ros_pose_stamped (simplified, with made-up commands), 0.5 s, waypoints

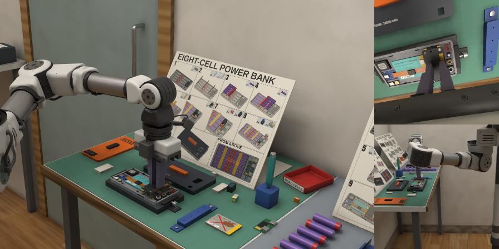R 625 -32 903, 0 0 -100, 26 -97 0, 13. Base. Camera 132 -912 1466, 51 77 -38, 84 -53 3
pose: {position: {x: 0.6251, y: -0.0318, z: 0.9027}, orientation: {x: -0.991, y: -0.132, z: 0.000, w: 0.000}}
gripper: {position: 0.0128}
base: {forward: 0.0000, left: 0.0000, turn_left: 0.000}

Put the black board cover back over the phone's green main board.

pose: {position: {x: 0.6257, y: -0.0304, z: 0.8958}, orientation: {x: -0.991, y: -0.132, z: 0.001, w: -0.001}}
gripper: {position: 0.0000}
base: {forward: 0.0001, left: 0.0000, turn_left: 0.000}
